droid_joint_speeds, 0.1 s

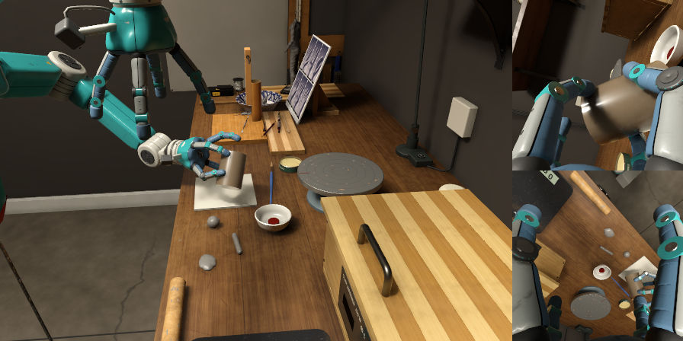R joints 121 15 -76 63 117 -97 -15, 412 79 1161, 0 0 -100, 0 100 0, 126, tips 0 -73 123, 72 0 123, 0 72 123, -72 0 123. L joints 18 77 -55 96 62 43 66, 499 393 924, 85 -51 12, -40 -77 -50, 81, tips 0 41 123, 13 0 123, 0 -53 123, -58 0 127. Torso joints 440. Camera 512 -424 1339, 5 87 -49, 100 -7 -2

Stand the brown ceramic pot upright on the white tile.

[0.00, 0.00, 0.00, 0.00, 0.00, 0.00, 0.00, 0.00, 0.000, 0.000, 0.000, 0.000, 0.000, 0.000, 0.000, 0.000, 0.000, 0.000, 0.000, 0.000, 0.10, 0.22, -0.16, -0.24, -0.76, 0.15, -0.22, 0.37, 0.000, 0.000, 0.000, 0.000, 0.000, 0.000, 0.000, 0.000, 0.000, 0.000, 0.000, 0.000, 0.000]
